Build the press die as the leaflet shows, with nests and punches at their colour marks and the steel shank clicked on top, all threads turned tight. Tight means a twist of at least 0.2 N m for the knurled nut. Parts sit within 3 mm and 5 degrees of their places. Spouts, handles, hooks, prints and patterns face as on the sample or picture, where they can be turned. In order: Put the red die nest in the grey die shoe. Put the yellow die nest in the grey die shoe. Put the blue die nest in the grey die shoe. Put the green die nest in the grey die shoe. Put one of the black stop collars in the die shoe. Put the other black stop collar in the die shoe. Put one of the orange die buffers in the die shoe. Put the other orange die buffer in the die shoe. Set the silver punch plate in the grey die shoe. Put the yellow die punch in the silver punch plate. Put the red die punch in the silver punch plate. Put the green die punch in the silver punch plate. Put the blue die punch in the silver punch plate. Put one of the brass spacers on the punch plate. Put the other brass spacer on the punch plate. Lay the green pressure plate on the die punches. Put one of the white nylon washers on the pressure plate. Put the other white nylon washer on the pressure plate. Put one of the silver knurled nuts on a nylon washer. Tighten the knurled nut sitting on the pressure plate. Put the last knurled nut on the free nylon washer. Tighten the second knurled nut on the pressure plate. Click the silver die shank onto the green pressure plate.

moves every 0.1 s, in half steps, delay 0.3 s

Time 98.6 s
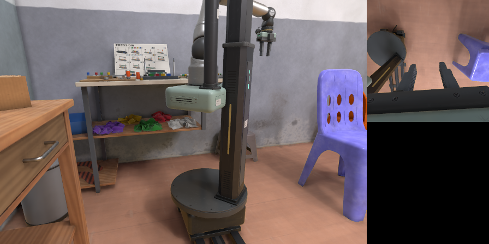C515 R627487582497600498591503542044e544409564

R510622515497476525500
R506638511503476531500
R499648504507476535500e596584510
R490656499513478538500e603590495
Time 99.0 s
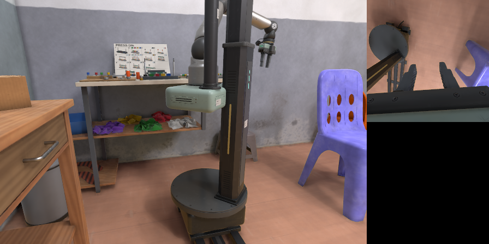C515 R630508586485598492581517555044e558422573

R482656496520480539500e603596483
R472650495527484541500e600600472
R466640495533490541500e596604459
R462626499537496539500e586604449
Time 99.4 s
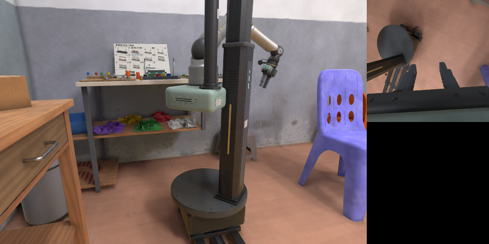C515 R628542587459591494563533570044e580444573

R462608502541500535500e577600441
R465590505543504531500e566594436
R472570509543510525500e556584431
R476554510540512519500e544572434
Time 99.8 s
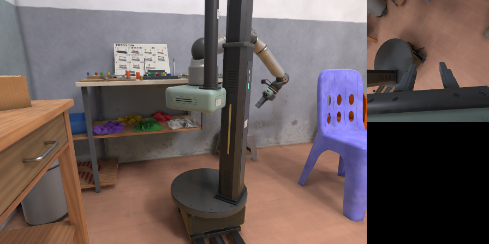C515 R620572587433573512547530583044e600467562

R485538510536512515500e532564444
R490528510530510512500e521554453
R496520507523510508500e517542460
R499512504516508504500
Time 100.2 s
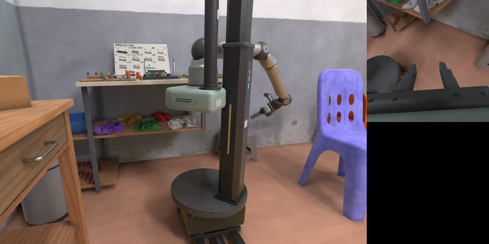C515 R614586588423552537549511586044e610484548

R500506503509504503500
hold
R500500500
hold
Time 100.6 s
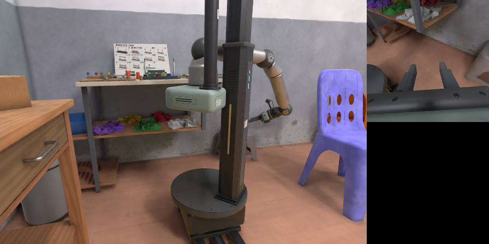C515 R614590590423541549554500584044e612491542

hold
B499501500
B496504500
B490510500
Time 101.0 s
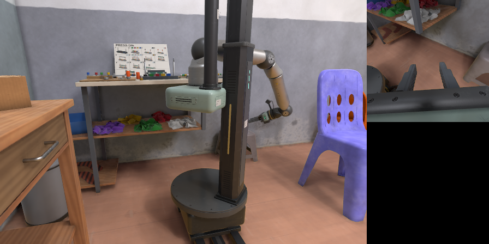C515 R614590590423541549554500584044e612491542

B483516500
B476523501
B471528501
B466533500
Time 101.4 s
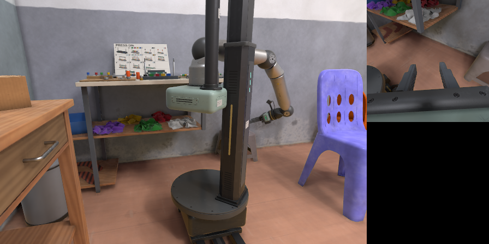C515 R615590584423541549554500584044e614491536

B463537500
B459540501
B455543501
B453546501
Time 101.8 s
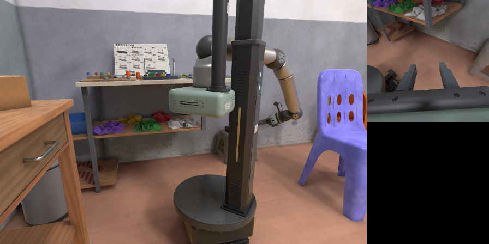C515 R620590564423541549554500584044e618491517

B452547501
B452547501
B453546501
B454545500
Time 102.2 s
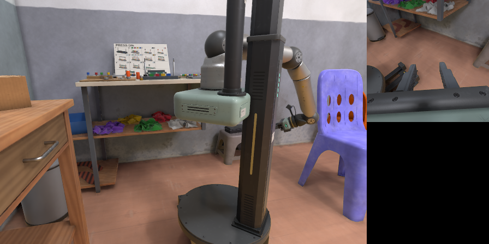C515 R626590536423541549554500584044e625491488

B456543500
B459540501
B463537501
B467532501
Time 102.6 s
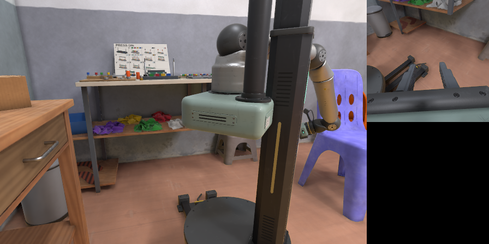C515 R633590508423541549554500584044e632491460

B472527500
B478522500
B484516500
B491510500
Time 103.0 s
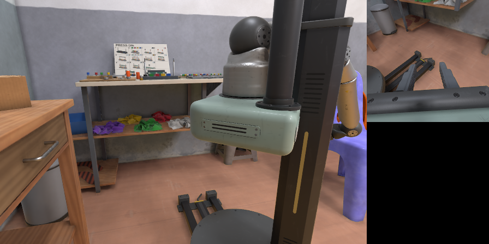C515 R638590488423541549553500584044e637491440

hold
hold
hold
hold
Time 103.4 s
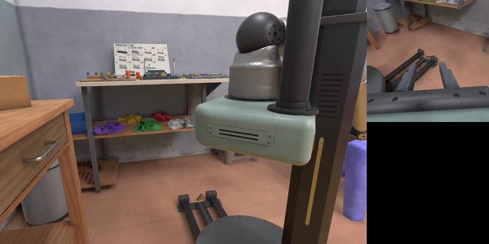C515 R639590481423541549554500584044e638491433

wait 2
R496496504501498499500
R492492511503492497500
R486488520504488496500
R479482527507484493500
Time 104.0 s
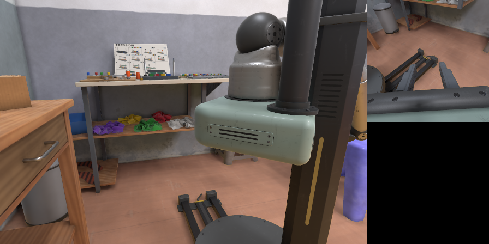C515 R639590482423541548553500585044e638491434

R471476533511478491500
R464472540513474490500
R458466546513470490500e470468554
R448460550515464490500e463466561
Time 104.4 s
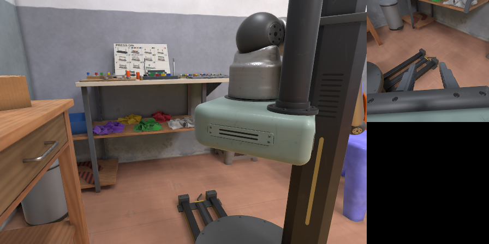C515 R634586488419542541541492591044e636487439

R438456554520460488500
R430452555522456488500
R420448556522450488500e440452567
R410442558525446488500e432452573
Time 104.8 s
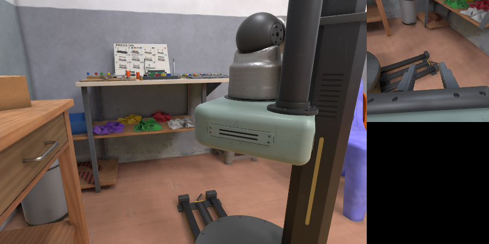C515 R623577499414546524515478596044e628479452

R402440558528444491500e423450567
R395438551530442493500e417446562
R383434545530438493500e410442558
R376430541530434495500e402440549
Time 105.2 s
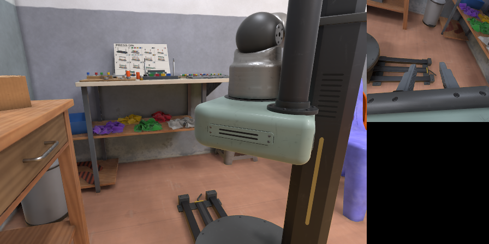C515 R603565512414551498474460588044e614468467

R370430533531432500500e394442542
R366428523533428501500e387438532
R363426514533426504500e386438523
R360426509534424508500e383440511
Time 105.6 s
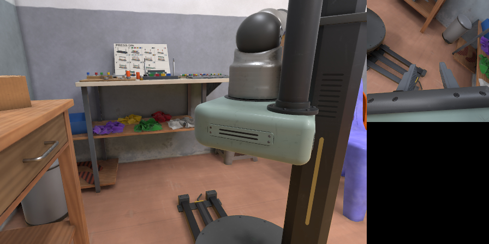C515 R575550521425558470436444552044e592454478

R360426503538422512500e383440500
R357426497541418518500e384442490
R360426492541414524500e389446481
R358428485540412528500e394450472
